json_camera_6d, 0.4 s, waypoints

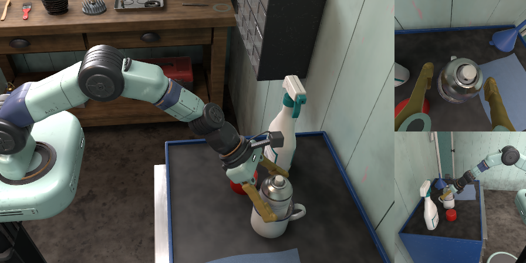R 162 131 739, 65 69 32, -36 65 -67, 100. Camera 722, 0 -71 -70
{"arm": {"position": [0.162, 0.131, 0.739], "rotation": [0.666, -0.321, -0.673, -0.362, 0.650, -0.668], "gripper": 0.100}}

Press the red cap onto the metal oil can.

{"arm": {"position": [0.112, 0.087, 0.733], "rotation": [0.669, -0.330, -0.666, -0.345, 0.656, -0.672], "gripper": 0.100}}
